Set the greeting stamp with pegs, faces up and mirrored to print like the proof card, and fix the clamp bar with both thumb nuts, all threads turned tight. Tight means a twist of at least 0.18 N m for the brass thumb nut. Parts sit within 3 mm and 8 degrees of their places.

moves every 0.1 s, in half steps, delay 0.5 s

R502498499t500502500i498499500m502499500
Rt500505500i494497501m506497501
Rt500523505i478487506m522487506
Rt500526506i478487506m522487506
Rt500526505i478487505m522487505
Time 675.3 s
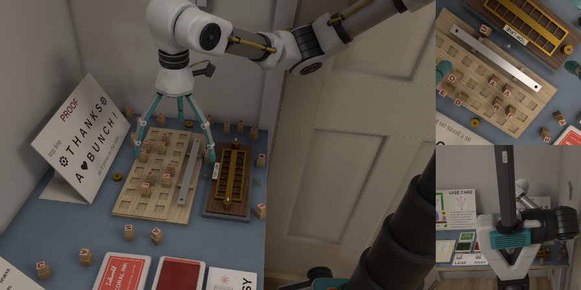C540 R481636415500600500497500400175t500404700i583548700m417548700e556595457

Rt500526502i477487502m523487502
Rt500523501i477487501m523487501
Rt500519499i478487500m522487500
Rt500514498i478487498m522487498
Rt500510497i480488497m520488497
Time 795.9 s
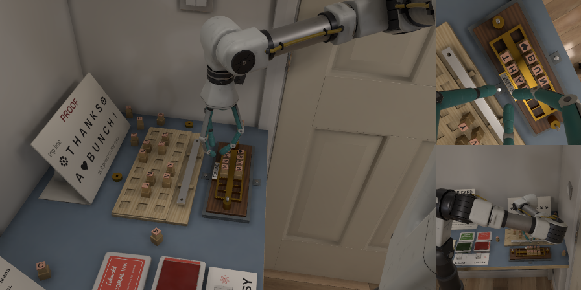C540 R504649425500600500530500405023t500473699i512507699m488507699e594558432

R470498515500622500500
R470498515500622500500
R470498515500622500500
R469496513502622499500e474520494
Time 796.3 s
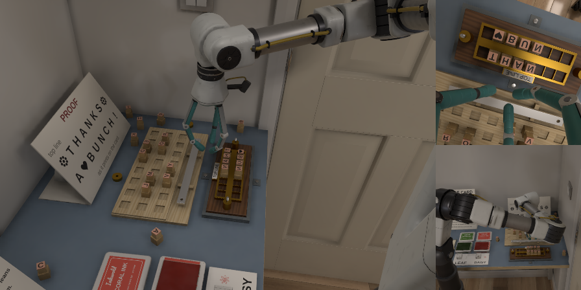C540 R499649428500600499457499410023t500473699i512507699m488507699e590561432

R470496515502622499500
R470496515500622500500
R470498515501622502500
R472498513501622502500
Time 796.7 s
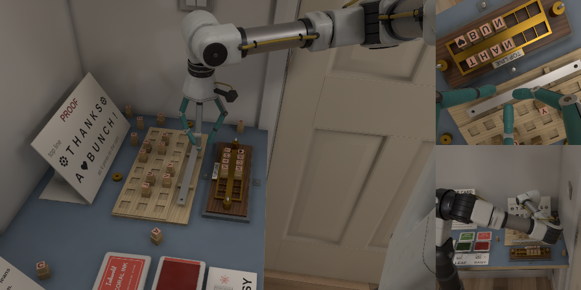C540 R493649431500600499407499462023t500473699i512507699m488507699e585566430

R471498512500622500500
R470498515500622500500
R470498515502622499500
R470496515502620499500
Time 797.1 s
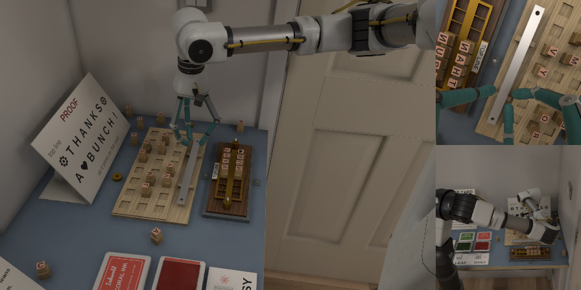C540 R487649434500600499410500544023t500473699i512507699m488507699e579571428

R470496515502622499500e466524482
R470496515501622502500
R470496515503622500500
R468498514501622502500
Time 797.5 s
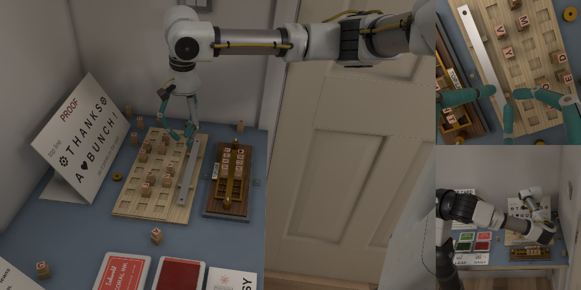C540 R482649437500600499464500593023t500473699i512507699m488507699e573577425

R463498515502620499500
R459498519500620500500e441520471
R450496524502618499500e429512471
R429496537503608500500e404496471
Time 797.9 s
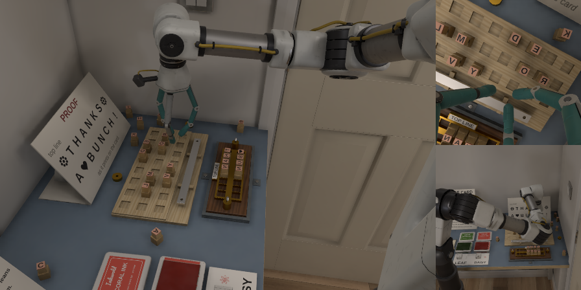C540 R477649440500600500527500596023t500473699i512507699m488507699e568580423

R409500548503592500500e379478469
R401512553503558500500e365460468
R407530548503528500500e369448467
R439542530
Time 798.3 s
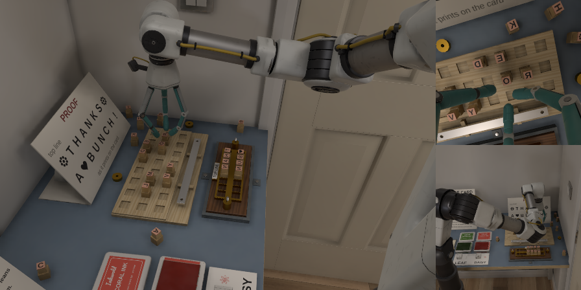C540 R469649444500600499589500545023t500473699i512507699m488507699e557585417

R472544516
R495532504
hold
hold
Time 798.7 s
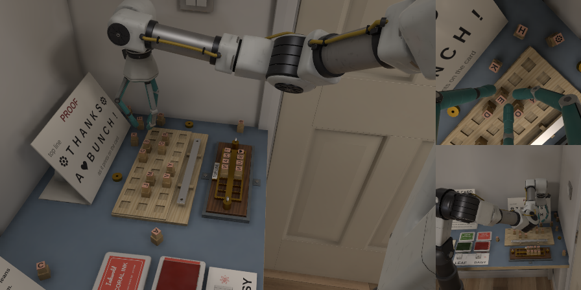C540 R453652453501600499600499504023t500473699i512507699m488507699e535580411

hold
hold
R503510497
R503522497
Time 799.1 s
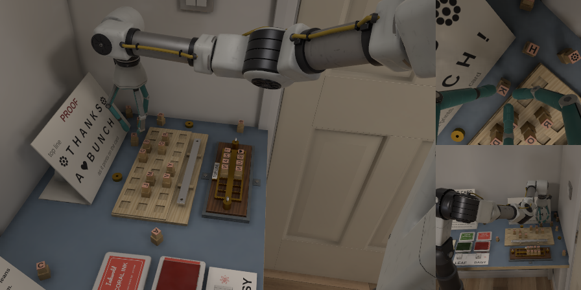C540 R449658455501600500600499504023t500473699i512507699m488507699e528578408

R502532496
R502528496
R502518496
hold
R502500496
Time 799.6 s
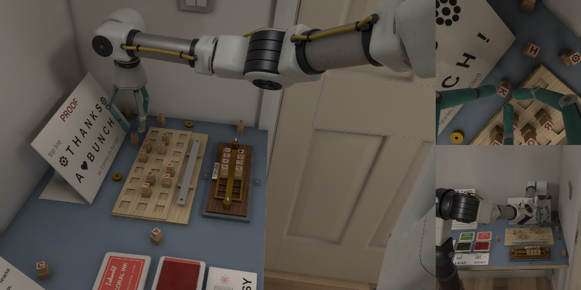C540 R449659456500600500600500504023t500473699i512507699m488507699e528578408

hold
hold
hold
Rt500509500i494496500m506496500
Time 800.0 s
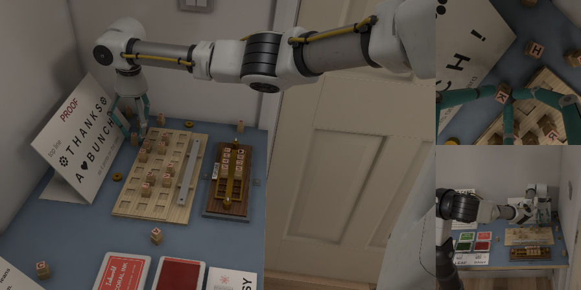C540 R449664456500600500600500504023t500473699i512507699m488507699e527579406

hold
Ri495497500
Rt500505500i496498500m503498500
Rt500507500i495496499m504497499
Rt500509499i494495498m505495498
Rt500511498i493493497m506494498
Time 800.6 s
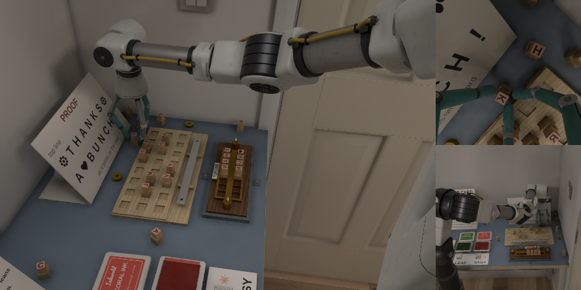C540 R449665456500600500600500504020t500475699i511506700m489506700e527579406

Rt500512496i493492495m506493497
Rt500513495i492490494m506492496
hold
hold
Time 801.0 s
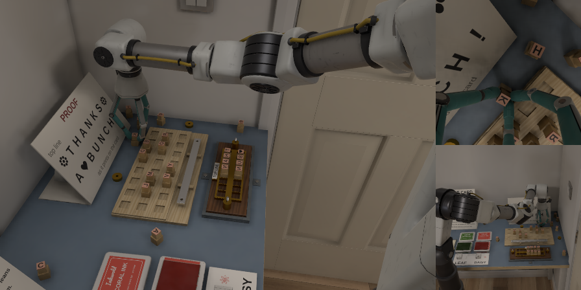C540 R449664456500600500600500504011t500481701i506505701m494505700e527579406

hold
hold
hold
hold
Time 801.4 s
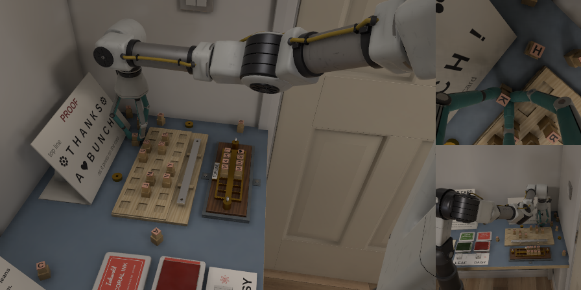C540 R449665456500600500600500504009t500481700i505505699m495504700e527579406

R502494496
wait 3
R502472496
R502446496
R503412495498494501500
R509398492500484500500
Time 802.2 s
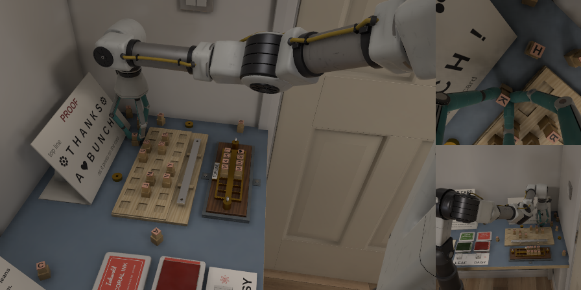C540 R449664456500600500600500504009t500481700i505505699m495504699e527579406

R520406486500452500500e537484537
R530430477500418497500e546486539
R541460471499392496500e554490538
R542482467498382494500e551494533
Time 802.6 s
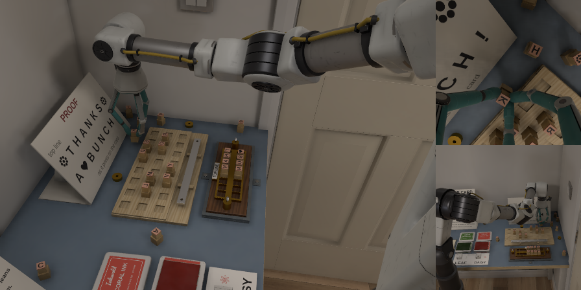C540 R449657455500600500600500505009t500481700i505504699m495504699e529579408

R542492467496378495500e551494530
R542496467496378495500e549492527
R544498468496378495500e549488527
R542498467496380495500
